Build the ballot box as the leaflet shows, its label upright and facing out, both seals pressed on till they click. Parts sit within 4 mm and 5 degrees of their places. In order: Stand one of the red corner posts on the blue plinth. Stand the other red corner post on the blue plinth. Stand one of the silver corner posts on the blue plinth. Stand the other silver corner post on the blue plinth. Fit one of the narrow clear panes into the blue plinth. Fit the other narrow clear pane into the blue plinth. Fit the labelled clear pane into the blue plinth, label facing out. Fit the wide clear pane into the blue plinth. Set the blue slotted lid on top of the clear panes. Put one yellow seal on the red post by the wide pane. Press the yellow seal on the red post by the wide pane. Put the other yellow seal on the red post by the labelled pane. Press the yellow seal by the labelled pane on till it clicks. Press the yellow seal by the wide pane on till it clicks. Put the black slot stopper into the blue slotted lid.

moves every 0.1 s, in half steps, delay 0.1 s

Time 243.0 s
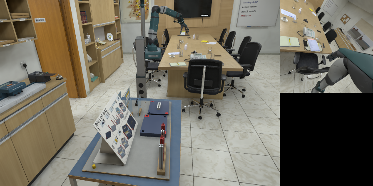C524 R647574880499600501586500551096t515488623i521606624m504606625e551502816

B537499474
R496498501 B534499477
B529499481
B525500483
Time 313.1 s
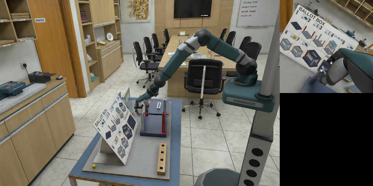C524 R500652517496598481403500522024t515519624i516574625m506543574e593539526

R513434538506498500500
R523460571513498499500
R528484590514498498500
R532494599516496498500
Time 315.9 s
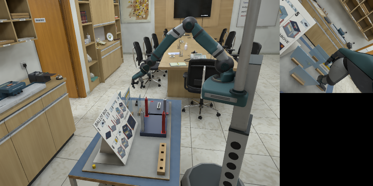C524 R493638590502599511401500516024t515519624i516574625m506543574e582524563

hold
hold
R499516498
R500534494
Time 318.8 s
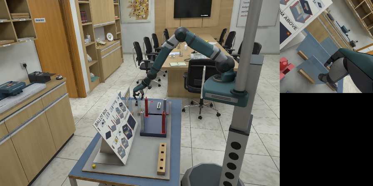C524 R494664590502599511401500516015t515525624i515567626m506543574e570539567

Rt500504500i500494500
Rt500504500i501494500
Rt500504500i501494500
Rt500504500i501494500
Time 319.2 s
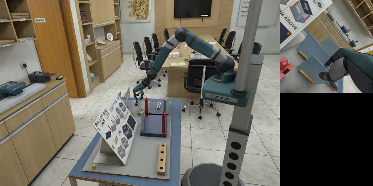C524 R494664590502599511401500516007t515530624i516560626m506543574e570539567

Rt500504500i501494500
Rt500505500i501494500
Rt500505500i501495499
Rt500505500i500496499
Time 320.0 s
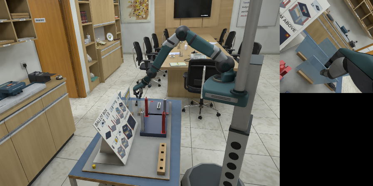C524 R494659590502599511401500516000t515537625i516552626m506543574e572537566

R503468501i502489496m500500497
R500484500t501511496m500500497
R498496501t501511497m500500497
Rm500500497
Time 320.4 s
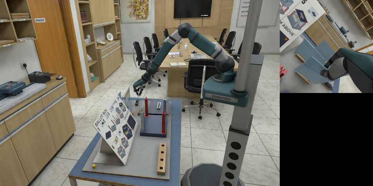C524 R494654590502599511401500516000t515537624i517550625m506543570e575533565

hold
R500488500t501508498i501492497m500500497
R500470500t501506498i501493498m500500497
R500446500t501505498i501495498
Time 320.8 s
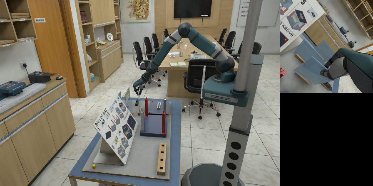C524 R494652590502599511401500516000t515537624i517550625m506543566e575532565

R500424500m500501499
R503406501t501505499i501497499m500501501
R503396501t501505499i500499500m500500502
R502396499497502499500m500500502
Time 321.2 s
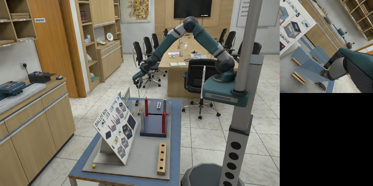C524 R494635590502599512401500516000t515535625i518549625m506544565e582524563

R506402498493508499500i500499500m500500502
R511420495486516497500m500500502
R517446493481524497500
R516468491479526496500m500500502
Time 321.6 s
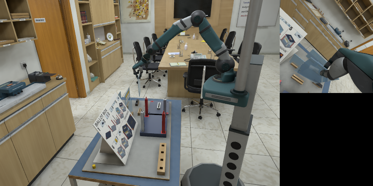C524 R496616589504600504403502525000t515536625i517550625m506544568e592516560

R518480491479528496500t501504499
R518486492479530496500
R518490492481530495500i500498500
R518492492481528495500
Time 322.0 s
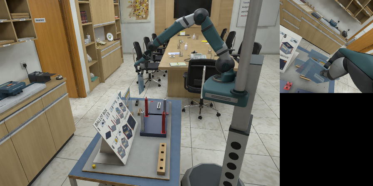C524 R500612586505599488411510544000t515536625i517550625m506544570e596513559

R517494493481530495500
R517496493481530495500
R517496493482530494500
R518496492482530494500
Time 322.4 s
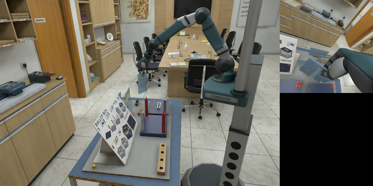C524 R503611584505596473423521560000t515537624i517551626m506544570e598512558

R517498495485530495500
R517500495485530495500
R517500495484530493500
R517500495484530493500
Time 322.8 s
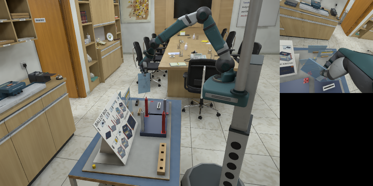C524 R507611582500592461439531573000t515537624i517552626m506544570e600511558

R518500497487532495500
R516500498487532495500
R516500498486532493500
R516500498488530492500
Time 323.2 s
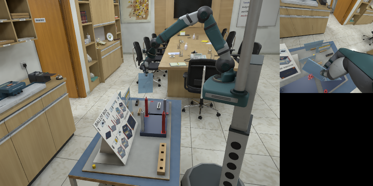C524 R510610581494588452459542581000t515537624i517552626m506544570e601510558

R518500497489530494500
R519500499489532494500
R519498499489532494500
R519500499490532491500
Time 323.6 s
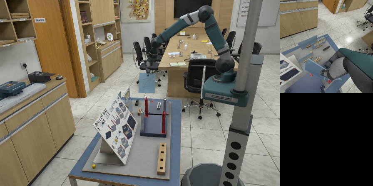C524 R514610580486584447481550584000t515537624i517552626m506544570e603510557

R520502501490532491500
R522502500492530490500
R523504499491530489500
R526508496491526484500
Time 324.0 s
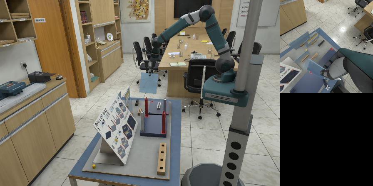C524 R517611580479581445501556583000t515537625i517552626m506544570e604509557

R530514494491522482500
R529518492492514480500
R529522490491502478500
R524518490492494482500
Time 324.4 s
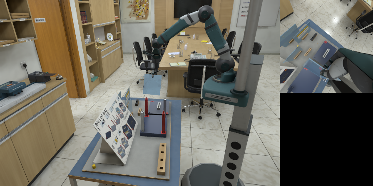C524 R524614578481580443524560576000t515537625i517552626m506544570e603510558

R518514492494494485500
R511508495496496491500
R506502498
R502500499
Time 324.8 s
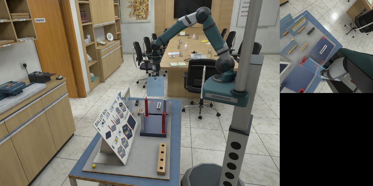C524 R528617577491579439526561575000t515537625i517552626m506544570e600511559

hold
hold
hold
R501508502500498500500
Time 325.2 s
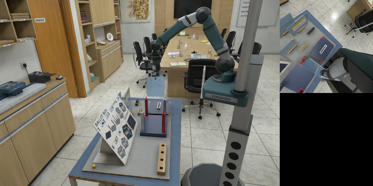C524 R528617577491579439526561575000t515536625i517552626m506544570e600511559

R502514504500496500500
R502518504
R501516502
R500510500
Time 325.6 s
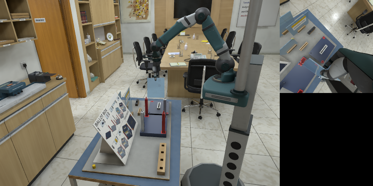C524 R528620577492579439525561575000t515537625i517552626m506544570e599512560

R500502500
hold
hold
hold
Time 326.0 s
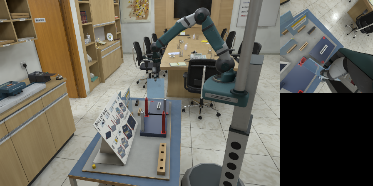C524 R528620577492579439525561575000t515536625i517552626m506544570e598513560

hold
hold
hold
hold
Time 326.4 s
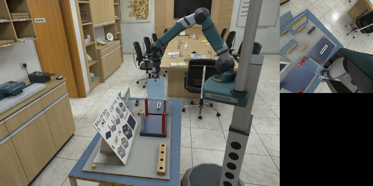C524 R528620577492579439525561575000t515536625i517552626m506544570e598513560

hold
hold
R500500500500498500500
R500500500500496500500
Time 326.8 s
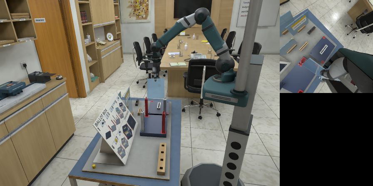C524 R528620577492579439525561575000t515536625i517552626m506544570e598513560

hold
hold
hold
hold
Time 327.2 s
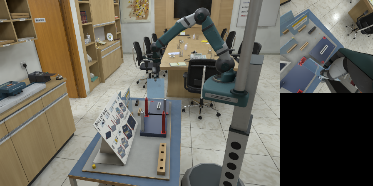C524 R528620577493579439524561576000t515536625i517552626m506544570e598513560

R500502500
R500506500
R500508500
R501508502
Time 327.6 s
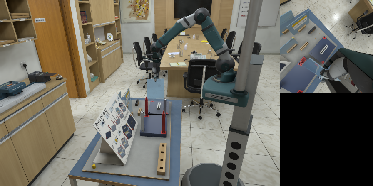C524 R528621577493579439524561576000t515536625i517552626m506544570e598513560

R498504501
R496500502
R496500502
R498500501
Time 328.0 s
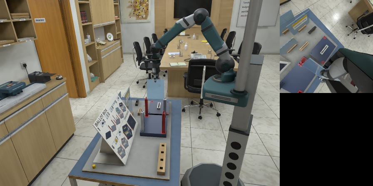C524 R528622577493579439524561576000t515537625i517552626m506544570e597513560

hold
hold
R500504500
R500508500
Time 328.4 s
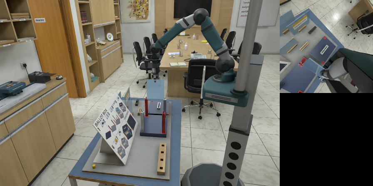C524 R527622577493579439524561576000t515536625i517552626m506544570e597513560

hold
hold
R501498491
R498496479
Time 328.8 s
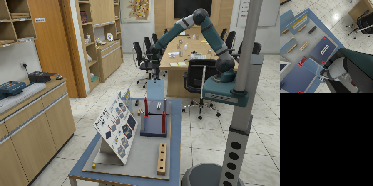C524 R527623577493579439524561576000t515536625i517552626m506544570e596514560

R498494473
R499496472
R500498474
R498500475500500500500
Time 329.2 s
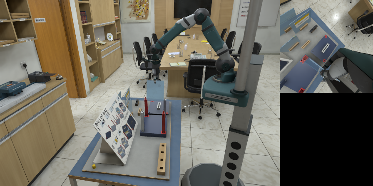C524 R527622571493579439524560576000t515536625i517552626m506544570e597513558

R498504475
R498508475
R500512478500500500500
R499514483
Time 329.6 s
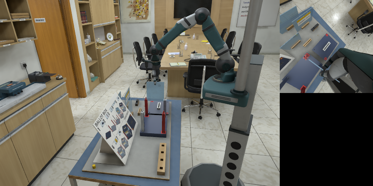C524 R527623566493579440524560576000t515534625i517553626m506544570e597512556

R501508491
hold
hold
hold
hold
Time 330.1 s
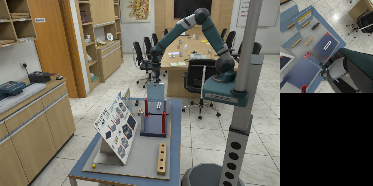C524 R527625564493579440524560576001t515533625i516554626m506544570e596513555

R499520503
R498542501
R498564501
R501578502500500500500
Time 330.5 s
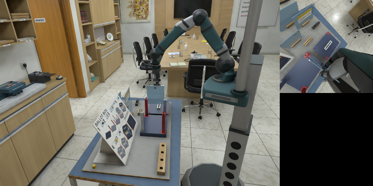C524 R526631564493579440524560576001t515533625i516554626m506544570e594514556

R503584501
R503582501
R501572502
R501560502
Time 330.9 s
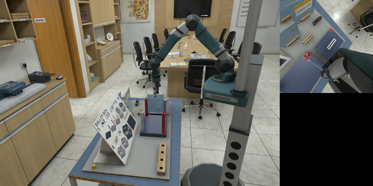C524 R526648564494579440524560576001t515533625i516554626m506544570e584521558

R502542499
R502528499
hold
R501504502
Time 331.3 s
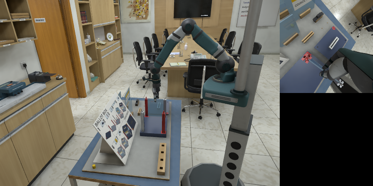C524 R526657564493579440524560576001t515532625i517553626m506544570e579527559

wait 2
Rt500506499i500497499
Rt500502500i500499500
Rt500499500i500501500
Rt501498500i500504500
Rt501496499i500506500
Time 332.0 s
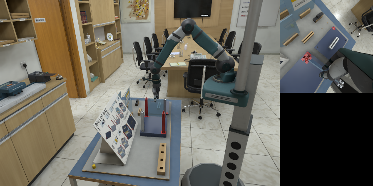C524 R526657564493579440524560576003t514530626i516554626m506544570e579527559

Rt501490498i499518498m500500502
Ri498522497m500500503
Rt500497499i499514497m500500503
Rt500503500i499504500
